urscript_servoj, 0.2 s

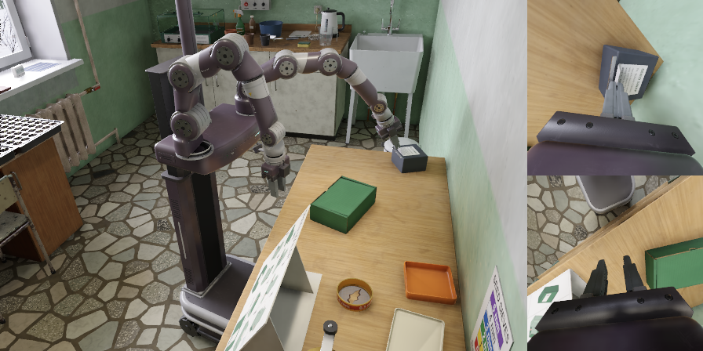R joints -13 5 47 110 16 17 7, 331 -106 172, 1 8 -100, 17 98 8, 30. L joints 30 63 14 61 -12 15 -72, 585 502 111, 36 27 -89, 72 53 45, 0. Torso joints 791. Base. Camera 891 -1124 947, -44 73 -52, 87 49 -5
servoj([-0.2308, 0.0853, 0.8250, 1.9237, 0.2867, 0.2895, 0.1309]) # right
rq_move(173) # right
servoj([0.5176, 1.0919, 0.2497, 1.0695, -0.2072, 0.2702, -1.2628]) # left
rq_move(254) # left
set_torso([0.791])
set_base([0.000, 0.000, 0.0000])

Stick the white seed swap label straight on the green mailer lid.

servoj([-0.2312, 0.0857, 0.8247, 1.9235, 0.2862, 0.2895, 0.1318]) # right
servoj([0.5186, 1.0598, 0.2234, 1.0695, -0.1847, 0.3161, -1.2891]) # left
rq_move(255) # left
set_base([0.000, 0.000, -0.0001])
